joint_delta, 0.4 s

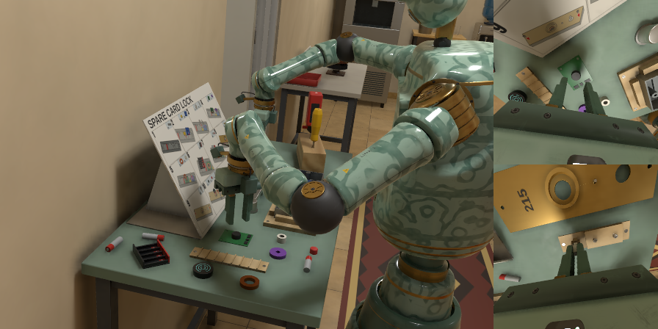R joints 103 46 -117 86 117 -79 60, 532 -312 49, 1 -1 -100, 1 -100 1, 7. L joints 58 44 -57 109 110 -126 54, 455 229 57, 0 0 -100, -70 -71 0, 32. Torso joints 322. Base. Camera 208 1251 613, 21 -90 -37, -96 -26 8

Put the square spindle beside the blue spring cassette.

R521508503513517476510493 L500500500500500500500500 B500500500
